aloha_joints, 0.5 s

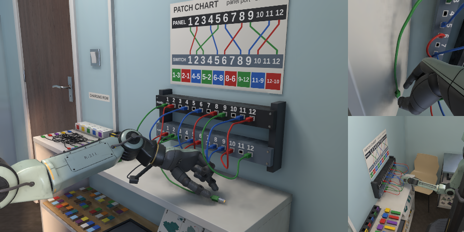R joints -70 6 92 -47 -46 -14, 426 500 33, 83 -8 -55, 14 99 7, 12, tips 19 34 148, 20 78 150, 8 53 89, -13 48 80. Torso joints 644. Base. Camera 698 -254 411, -45 87 -20, 89 45 0
[-1.214, 0.101, 1.603, -0.816, -0.797, -0.236, 0.11, 0.019, 0.034, 0.148, 0.020, 0.078, 0.150, 0.008, 0.053, 0.089, -0.013, 0.048, 0.080, 0.644, 0.000, 0.000, 0.000]

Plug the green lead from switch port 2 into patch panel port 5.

[-1.188, 0.111, 1.536, -0.837, -0.739, -0.201, 0.11, 0.019, 0.034, 0.148, 0.020, 0.078, 0.150, 0.007, 0.053, 0.090, -0.013, 0.048, 0.079, 0.644, 0.000, 0.000, 0.000]
